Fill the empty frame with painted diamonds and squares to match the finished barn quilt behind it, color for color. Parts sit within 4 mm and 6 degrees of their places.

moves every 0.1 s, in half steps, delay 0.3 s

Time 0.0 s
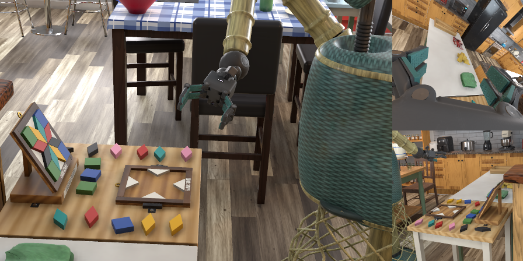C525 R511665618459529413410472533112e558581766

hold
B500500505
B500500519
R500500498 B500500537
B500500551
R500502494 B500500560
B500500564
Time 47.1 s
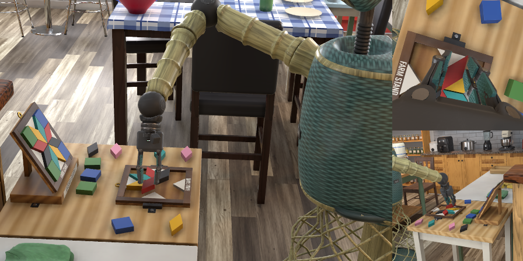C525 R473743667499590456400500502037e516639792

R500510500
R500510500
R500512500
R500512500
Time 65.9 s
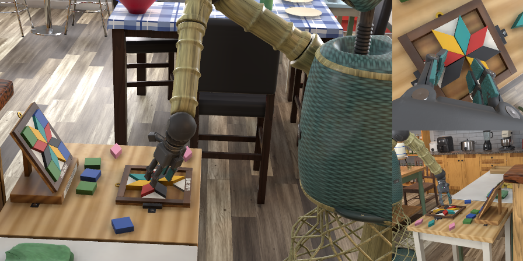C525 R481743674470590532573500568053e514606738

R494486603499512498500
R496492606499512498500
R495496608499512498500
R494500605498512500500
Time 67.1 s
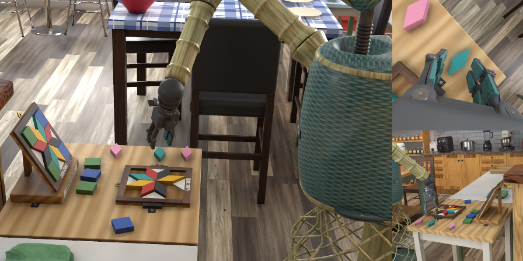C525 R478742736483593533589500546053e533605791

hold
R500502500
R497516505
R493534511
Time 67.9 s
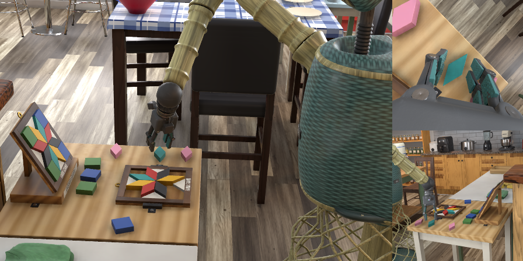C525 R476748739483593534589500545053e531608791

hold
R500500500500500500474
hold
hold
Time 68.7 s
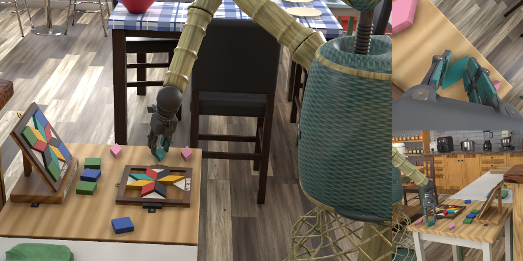C525 R476750740482593533589500546037e530609792

R503454486500492500500
R505470468500480500500
R508480448502468500500
R511482435500464500500
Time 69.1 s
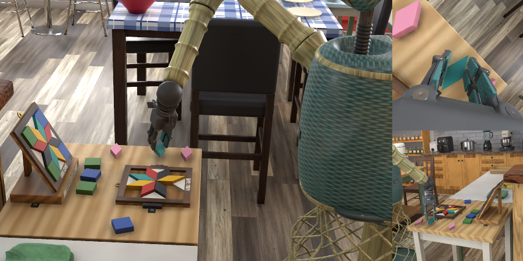C525 R476744739482593533589501546037e532607792

R514482421500464500500e490490471
R514484415500464500500
R515490411500462500500
R514492413500462500500
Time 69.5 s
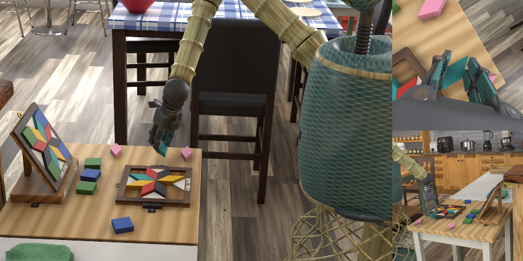C525 R478739727474592529575500566037e533602788

R516496413498462500500
R517500411498462500500
R514504413500462500500
R514506413500462500500
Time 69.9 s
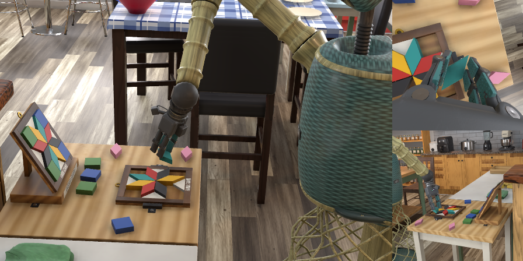C525 R482737706467592520550500586037e528600777

R516508415498462500500
R514512423498464500500
R510516439498466500500
R507518452500470500500
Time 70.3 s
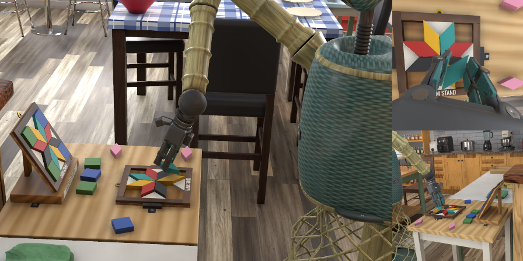C525 R486738687463592510524499597037e523601766

R504510474500480500500
hold
R502500500
hold
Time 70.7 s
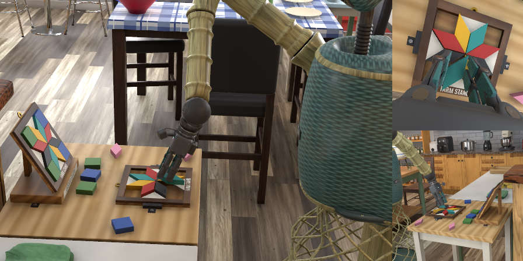C525 R487742676462592502502499600037e520603760

hold
hold
R500500500
R500504500
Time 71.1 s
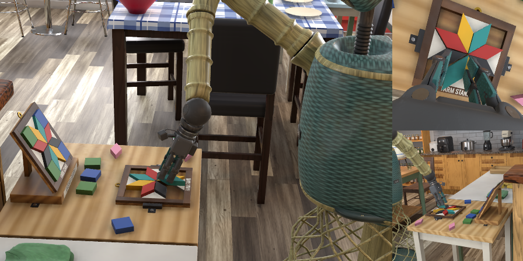C525 R487742676462592501502500600037e520603760

R500508500
R502510500
R500508500
R496508499
R494508501
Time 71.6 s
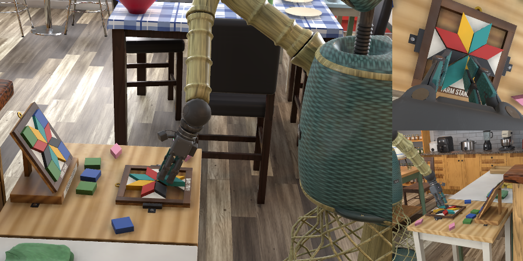C525 R487743676462592501502500600037e519604760

R496510501
R498510500
R500508500
hold
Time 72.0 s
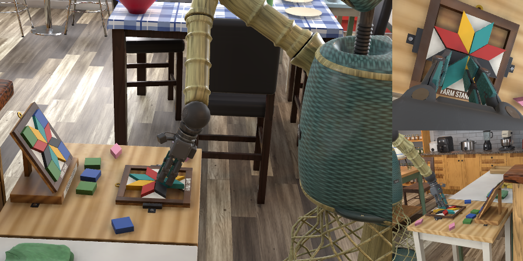C525 R486745676462593501502500600037e518606759

hold
hold
R500500498500500500513
hold
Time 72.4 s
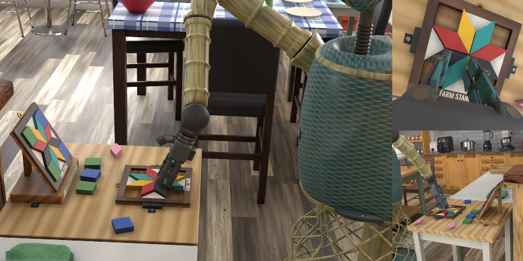C525 R486746676462592501502500600037e517607759

hold
hold
R500494500
R500480500
R494470499500502500518
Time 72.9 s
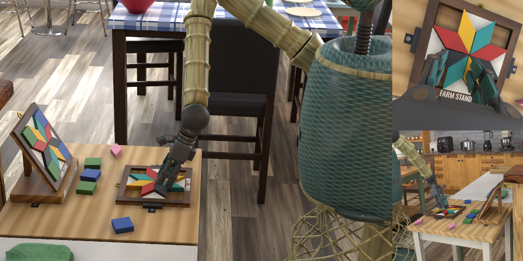C525 R486746676462592501502500600050e517607759

R476470498500502502500
R453476497500502502500
R431482496500504502500
R415484495500504502500
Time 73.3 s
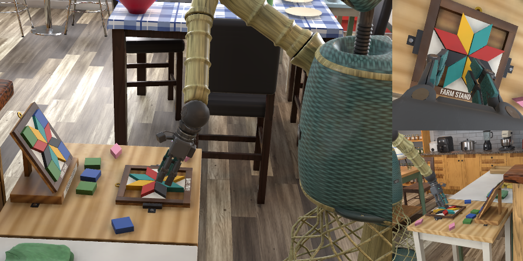C525 R485742676462592501503500600058e520604760

R405488494500504502500
R399490495500504502500
R399494495501504504500
R399500495501504504500
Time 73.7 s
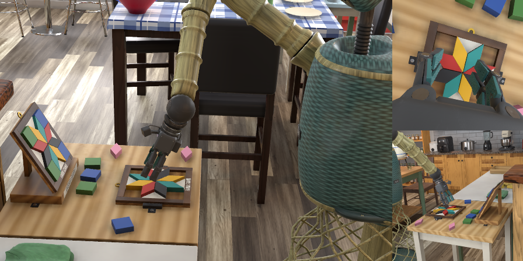C525 R469738675461592502505500600068e518605759

R399506493499504504500
R401510493499504504500
R407514495501504504500
R417516495501504504500
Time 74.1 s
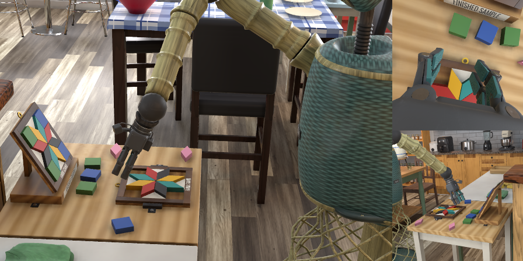C525 R450737674460591504508499600068e515610757

R435518495
R457518498499502504500
R482510498
R497502497
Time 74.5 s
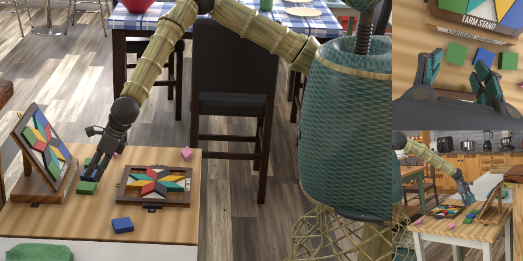C525 R429740673458591505511499599068e509619752

hold
hold
R487520501
R477536501500498502500
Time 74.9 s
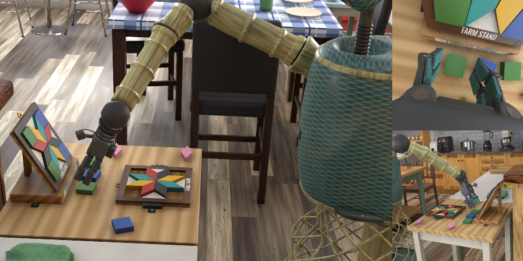C525 R423742673457590505512500599068e507623750

R481536502
R491522502
R498508501
hold
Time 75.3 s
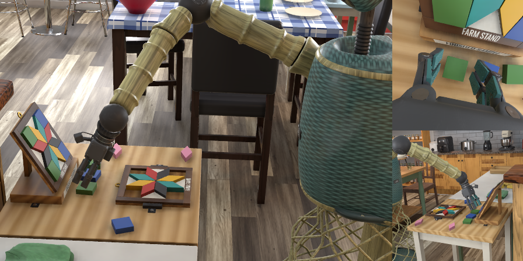C525 R421746673456590505512500599068e506626749

hold
R500500500502500500475
hold
hold
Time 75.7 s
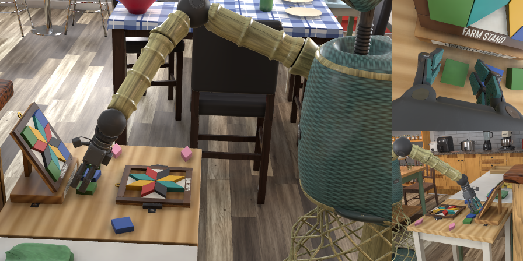C525 R420749673456590505511500599068e505628749

hold
R502496499
R502476499
R502456499
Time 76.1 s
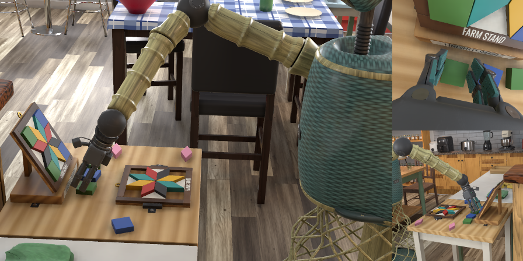C525 R420749673456590505511500599053e505628748

R517452496498498500500
R539462493498496500500
R560472487500496498500
R576476483502496499500
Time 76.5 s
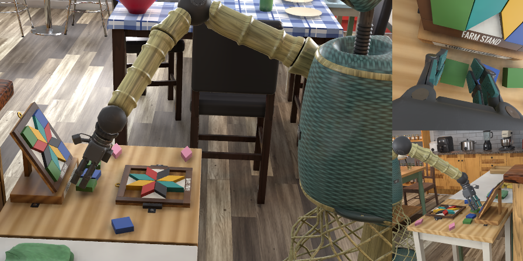C525 R420743673456590505511500599053e507623750

R587484479500494500500
R591492478500494500500
R591504480500496498500
R583514480500496498500
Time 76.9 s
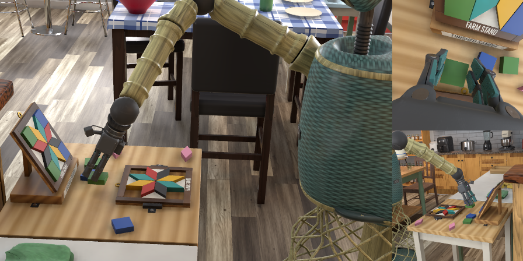C525 R434737670455589504508500600053e511614752

R565520484500496498500
R547522491500496498500e499496485
R524516495
hold
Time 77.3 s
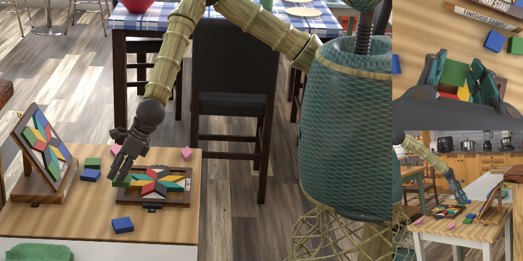C525 R453739666455589502504500600053e514610750

hold
R500498500
hold
hold
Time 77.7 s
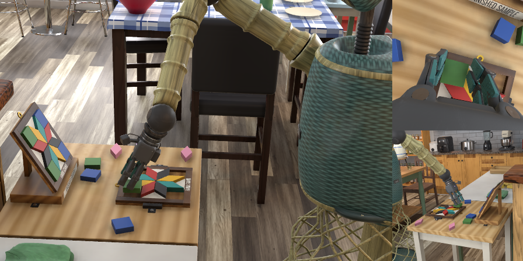C525 R457741665456590501503500600053e513609749

R500502500
R500506500
R500508500
R500508500
R502508500
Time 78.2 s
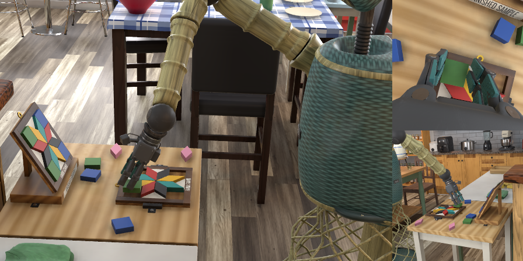C525 R457742665456590501503500600053e513610749

R503508503
R503508503
R504510501
R502510500
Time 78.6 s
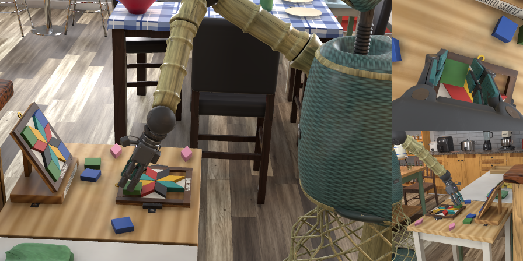C525 R458744665456590501503500600053e513611749

R500510500
hold
hold
hold
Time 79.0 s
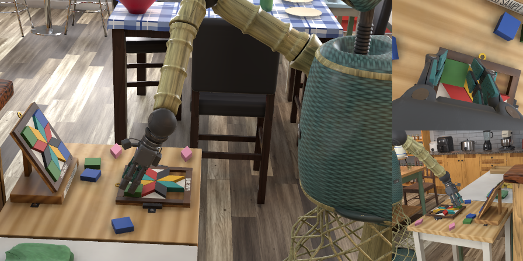C525 R458745665456590501503500600053e512612748

R500498500500500502513
hold
hold
hold
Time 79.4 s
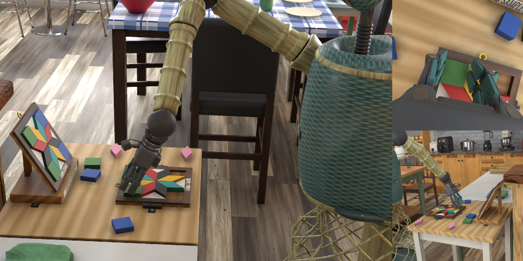C525 R458746665456590501503500600053e512612748

R500494498
R500480498
R497470503
R484470515500502498503
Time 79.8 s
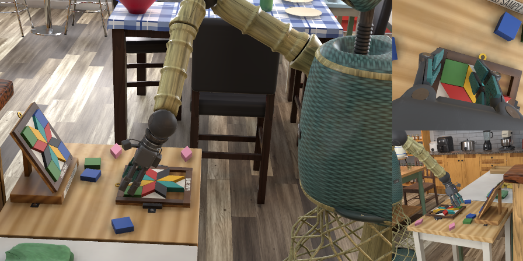C525 R458746665455590501503500600066e512612748

R469474528500506498503
R452480538500508500500
R442484546500510500500
R436488553500510500500
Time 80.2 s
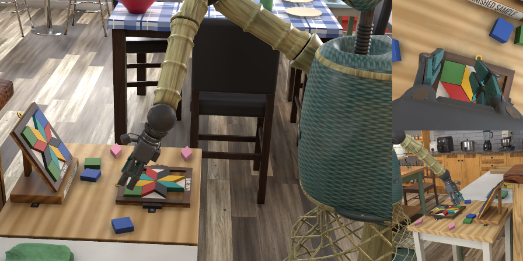C525 R456740668456590502504500600069e514609752

R433494556500508500500
R431502556500508500500
R431508556500510500500
R437512551500510500500
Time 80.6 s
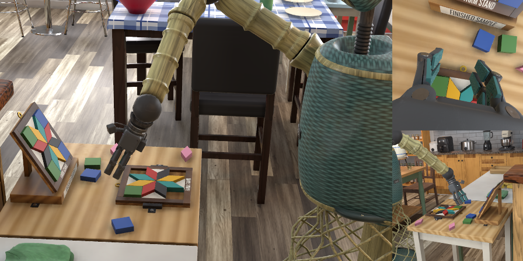C525 R443737678456590505511500599069e515611759

R446518547500510500500
R459522536500508500500
R472520524
R486510509501502502500
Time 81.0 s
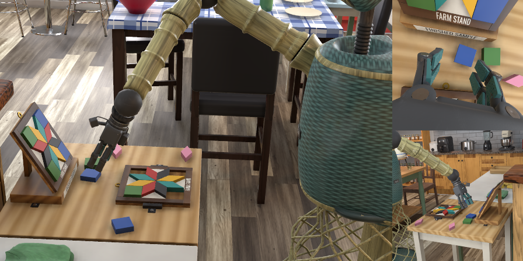C525 R428739690458590507518500598069e512617763

hold
hold
R502498500500500500500
R496508501
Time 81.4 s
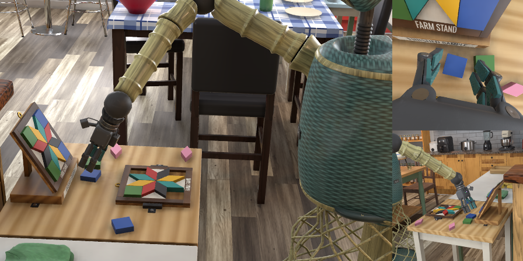C525 R423742694458590509521500598069e511620763

R485524501
R481536502
R485532501
R493520503
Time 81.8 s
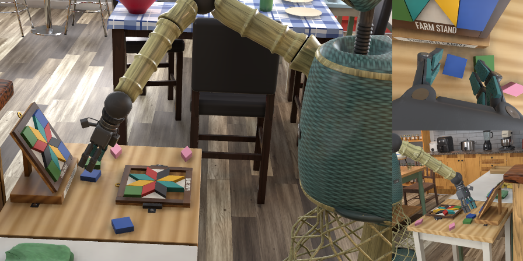C525 R422743694457590509521500598069e510622763

hold
hold
hold
R500500500500500500474
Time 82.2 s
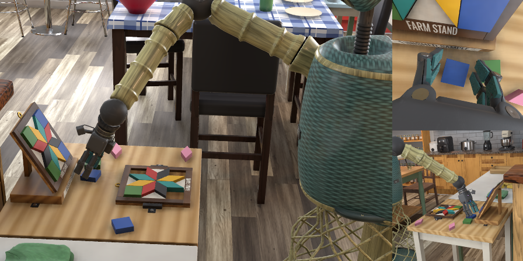C525 R420749695458590509521500598069e508625762

hold
hold
hold
R500490498
